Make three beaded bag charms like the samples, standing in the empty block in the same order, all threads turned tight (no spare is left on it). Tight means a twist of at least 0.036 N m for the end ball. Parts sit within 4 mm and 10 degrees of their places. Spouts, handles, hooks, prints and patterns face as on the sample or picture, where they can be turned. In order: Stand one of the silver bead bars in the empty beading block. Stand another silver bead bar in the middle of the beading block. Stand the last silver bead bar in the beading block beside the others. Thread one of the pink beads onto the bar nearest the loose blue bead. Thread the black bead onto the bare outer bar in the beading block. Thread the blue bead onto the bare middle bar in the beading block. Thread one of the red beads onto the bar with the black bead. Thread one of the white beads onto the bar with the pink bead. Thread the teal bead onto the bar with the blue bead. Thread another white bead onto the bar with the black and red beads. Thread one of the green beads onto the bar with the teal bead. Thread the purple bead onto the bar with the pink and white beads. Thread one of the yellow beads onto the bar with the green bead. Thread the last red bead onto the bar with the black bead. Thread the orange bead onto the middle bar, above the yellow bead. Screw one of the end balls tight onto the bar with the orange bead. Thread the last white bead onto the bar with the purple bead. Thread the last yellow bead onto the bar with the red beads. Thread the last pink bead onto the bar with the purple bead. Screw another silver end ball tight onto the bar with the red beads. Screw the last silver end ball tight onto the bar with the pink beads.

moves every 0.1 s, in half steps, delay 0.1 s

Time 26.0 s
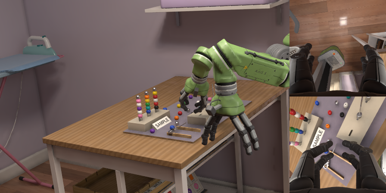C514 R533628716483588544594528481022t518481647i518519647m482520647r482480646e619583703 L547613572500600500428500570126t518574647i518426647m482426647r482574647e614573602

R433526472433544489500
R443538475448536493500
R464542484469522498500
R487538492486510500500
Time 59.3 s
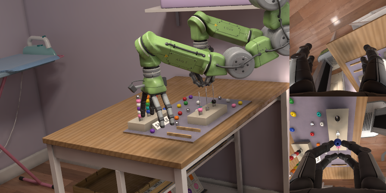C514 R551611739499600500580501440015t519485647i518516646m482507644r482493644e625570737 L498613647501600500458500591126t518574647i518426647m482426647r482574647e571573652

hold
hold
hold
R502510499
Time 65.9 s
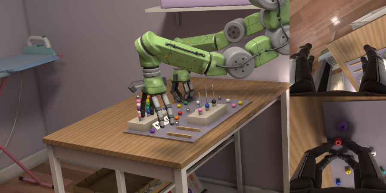C514 R532647811500600500580500441015t519485646i518516646m482507644r482492644e596565772 L498613647501600500458500591126t518574647i518426647m482426647r482574647e572573652

R523444454500498500500
R534436434500496500500
R539434420500492500500t500505499m500499500r500501500
R541436416500492500500i500497500m500498500
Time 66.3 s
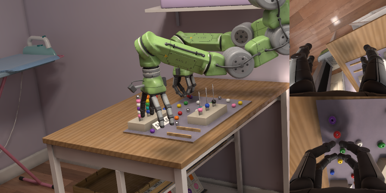C514 R535639804500600500581500441007t519488645i518511645m482507644r482492644e604570764 L498613647501600500458500591126t518574647i518426647m482426647r482574647e572573652

R539442418499492498500t500498502i500504503m500504503r500496503
R526464447498494497500t500498501i500503502m500503502r500498502
R509486479t500497501i500504502m500504502r500496502
Rt500501500i500499500m500499500r500501500e498484501
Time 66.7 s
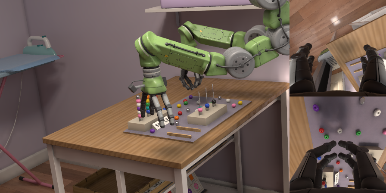C514 R543626787499600501584501446005t519489646i518510646m482509646r482490646e613572755 L498613647501600500458500591126t518574647i518426647m482426647r482574647e571573652

R501500502t500505499i500493498m500494498r500506498
R503500500500500500500t500506498i500492497m500493497r500507497
Rt500499501i500502501m500502501r500498501
Rr500496502
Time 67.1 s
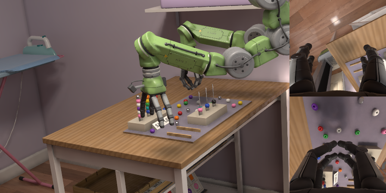C514 R543626787500600500584500446000t519492645i518506645m482507645r482493645e613571755 L498613647501600500458500591126t518574647i518426647m482426647r482574647e572573652

Rt500493501i500508502m500508502r500493502
Rt500489501i500511501m500512501r500489501
Rt500491500
Ri500507500
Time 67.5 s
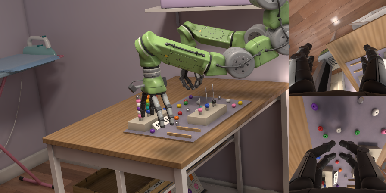C514 R543626787500600500584500446012t519485647i518514647m482514647r482486647e613571755 L498613647501600500458500591126t518574647i518426647m482426647r482574647e572573652

hold
hold
R503492500500502500500
R501476504500508500500
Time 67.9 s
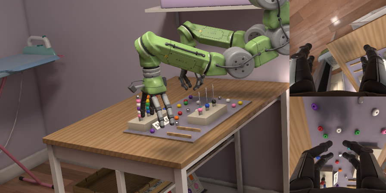C514 R543626787500600500584500446024t519480647i518520647m482521647r482480647e613571755 L498613647501600500458500591126t518574647i518426647m482426647r482574647e572573652

R498464511500522500500
R490462524500546500500
R484472536500568500500
R481488543500578500500
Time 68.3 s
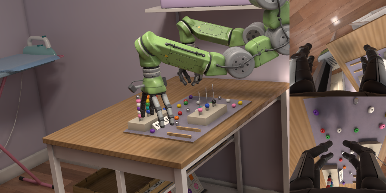C514 R542620789500600500574500433025t519480647i518521647m482521647r482480647e611569756 L498613647501600500458500591126t518574647i518426647m482426647r482574647e572573652

R483506542500582500500
R484516539501584502500
R484522536501584502500
R486528532501582502500
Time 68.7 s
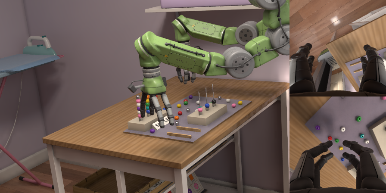C514 R538620798501600500524500403025t519480647i518521647m482521647r482480647e605568762 L498613647501600500458500591126t518574647i518426647m482426647r482574647e572573652

R488532531501582502500
R490536527501584502500
R490538524501584502500
R491544521501580502500
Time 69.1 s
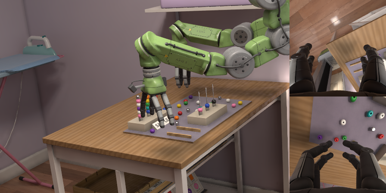C514 R535627805501600500464500407025t519480647i518521647m482521647r482480647e601570766 L498613647501600500458500591126t518574647i518426647m482426647r482574647e572573652

R494548519500570503500
R498548511500548503500
R499540506501526502500
R501522502501512502500
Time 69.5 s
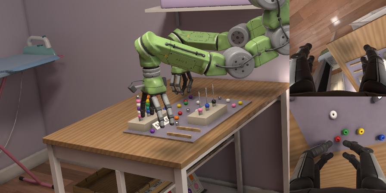C514 R533637808500600500424500434025t519480647i518521647m482521647r482480647e599571769 L498613647501600500458500591126t518574647i518426647m482426647r482574647e572573652

hold
hold
hold
R501510502500498500500
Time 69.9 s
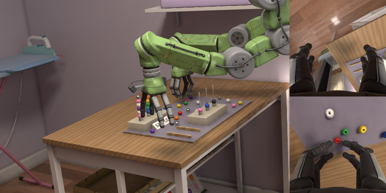C514 R533640809500600500421500439025t519480647i518521647m482521647r482480647e599571769 L498613647501600500458500591126t518574647i518426647m482426647r482574647e572573652

R500522503t500503500i500497500m500497500r500504500
R501528502500498500500t500505500i500495500m500494500r500506500
R503528500t500505500i500495500
R503516500t500501500i500498499m500497499r500503499
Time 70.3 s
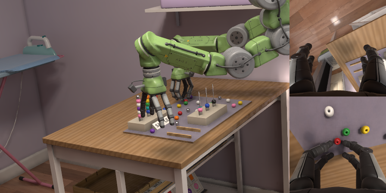C514 R532644809500600500422500438020t519482647i518519647m482518647r482482647e598571769 L498613647501600500458500591126t518574647i518426647m482426647r482574647e572573652

Rt500505498i500493497m500493497r500508497
Rt500506498i500491497m500492497r500509497
hold
hold
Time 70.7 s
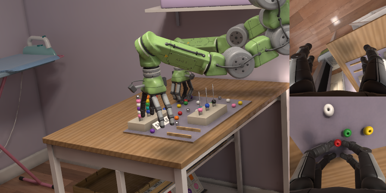C514 R533647809500600500422500438015t519485646i518516646m482511645r482490645e598571770 L498613647501600500458500591126t518574647i518426647m482426647r482574647e572573652

hold
hold
R507480490
R515456477500502500500
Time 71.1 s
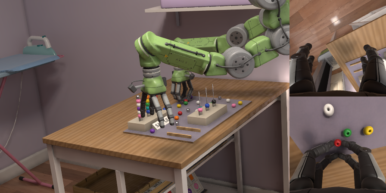C514 R532647809500600500422500438015t519485646i518516646m482508644r482493644e598571770 L498613647501600500458500591126t518574647i518426647m482426647r482574647e572573652

R526438454500504500500
R538428436500506500500
R546426423499508498500
R547428417499510498500
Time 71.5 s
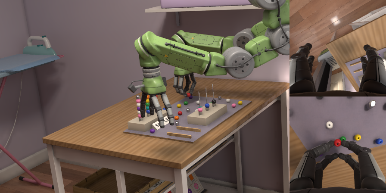C514 R537635801499600501420500440015t519485646i518516646m482508644r482493644e605577763 L498613647501600500458500591126t518574647i518426647m482426647r482574647e572573652

R547434415499510498500
R547438415499510498500
R549442413499510498500
R550444412498510497500
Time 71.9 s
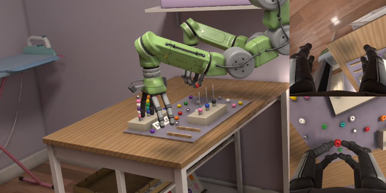C514 R547621783499600501416500445015t519485646i518516646m482508644r482493644e615580753 L498613647501600500458500591126t518574647i518426647m482426647r482574647e572573652

R552450408498510497500
R550460412499508498500
R540482429499504498500
R529500452
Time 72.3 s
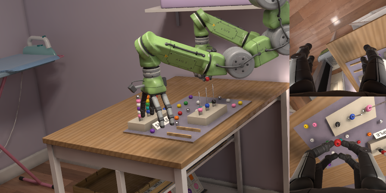C514 R557611765499600501413500451015t519485646i518516646m482508644r482493644e626577744 L498613647501600500458500591126t518574647i518426647m482426647r482574647e571573652

R515508477
R505504494
R502500499
hold
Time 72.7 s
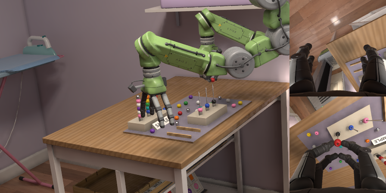C514 R560611758500600501412500452015t519485646i518516646m482508644r482493644e630577742 L498613647501600500458500591126t518574647i518426647m482426647r482574647e571573652

R504500499
R503510500497502500500
R500520500e500508500
R500530500e506510498
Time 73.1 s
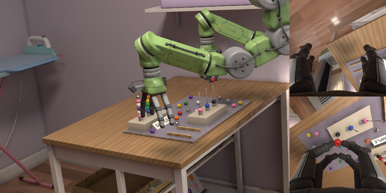C514 R560611758500600500412500452015t519485646i518516646m482508644r482493644e630577742 L498613647501600500458500591126t518574647i518426647m482426647r482574647e571573652

R503540500e509516496
R503556500
R503566500
R503560500
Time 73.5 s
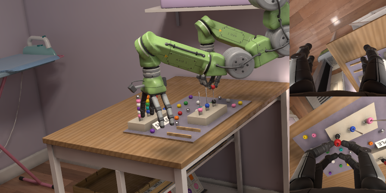C514 R560621758501600499412500453015t519485646i518516646m482508644r482493644e632581742 L498613647501600500458500591126t518574647i518426647m482426647r482574647e571573652

R503546500i500495499
R502524499t500502500i500498500
R502508499t500499500i500501500m500501500r500499500
Rt500498500m500502500r500498500
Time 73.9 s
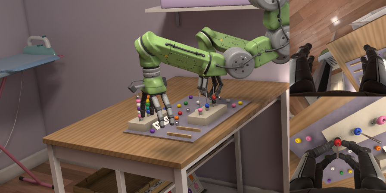C514 R560631758501600499412500453015t519485647i518517647m482508644r482493644e633586741 L498613647501600500458500591126t518574647i518426647m482426647r482574647e571573652

Rt500498499i500502499m500503500r500497500
Rt500497499i500502499m500503500r500497500
Rt500496500i500504500m500504500r500496500
Rt500498500i500502500m500506501r500492501
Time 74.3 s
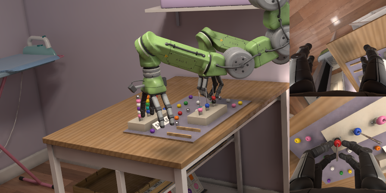C514 R560631758500600499412500452020t519482646i518518646m482511644r482491644e633586741 L498613647501600500458500591126t518574647i518426647m482426647r482574647e571573652

Rm500507502r500491502
Rm500506502
Rm500505502r500495502
hold
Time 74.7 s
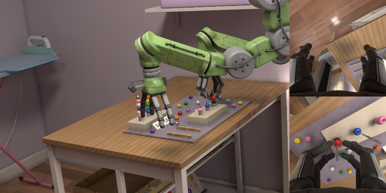C514 R560631758500600499412500452024t519480646i518520646m482517646r482482646e633586741 L498613647501600500458500591126t518574647i518426647m482426647r482574647e571573652

Ri500500501
R502496503r500499500
R500486510
R496476522500502500500t500500501
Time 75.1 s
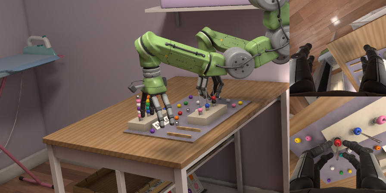C514 R560630758500600499412500452024t519480646i518520647m482520647r482480647e633586741 L498613647501600500458500591126t518574647i518426647m482426647r482574647e571573652

R487478551500510500500
R480490576500516500500
R477502588500522500500
R477512588500526500500
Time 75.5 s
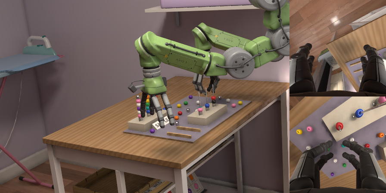C514 R557627770500600499408500460024t519480647i518520647m482520647r482480647e628584745 L498613647501600500458500591126t518574647i518426647m482426647r482574647e571573652

R479520587501526502500
R479526584503526500500
R479534581503524500500
R481542573501520502500e470490537
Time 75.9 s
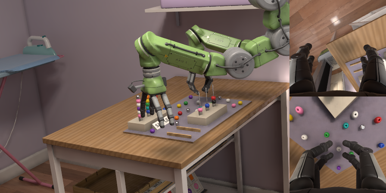C514 R552632788501600499402501478024t519480647i518520647m482520647r482480647e620583753 L498613647501600500458500591126t518574647i518426647m482426647r482574647e571573652

R487542551501514502500e481492526
R494536526e490500514
R500522510
R501506502
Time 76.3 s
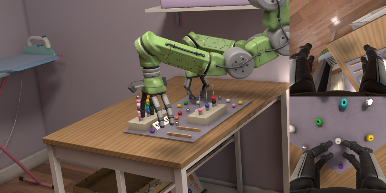C514 R549641798501600499401501486024t519480647i518520647m482520647r482480647e615582759 L498613647501600500458500591126t518574647i518426647m482426647r482574647e572573652

hold
hold
hold
hold
R500500500
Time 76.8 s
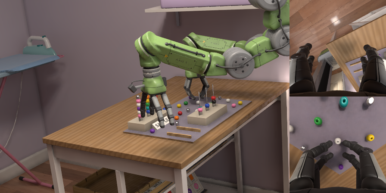C514 R549641798500600500401500486024t519480647i518520647m482520647r482480647e615582759 L498613647501600500458500591126t518574647i518426647m482426647r482574647e571573652

hold
hold
hold
R504510502
R503522505501500502500t500504500i500496500m500497500r500503500
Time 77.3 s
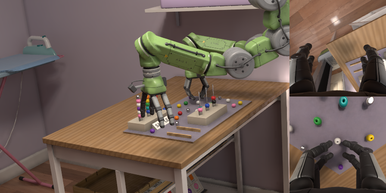C514 R549641798500600500401500486024t519480647i518520647m482520647r482480647e615582759 L498613647501600500458500591126t518574647i518426647m482426647r482574647e571573652

R503528505t500506500i500494500m500495500r500505500
R501526502m500495500r500505500
R502518499t500503499i500496499m500497499r500503499
Rt500506497i500491496m500493497r500507497
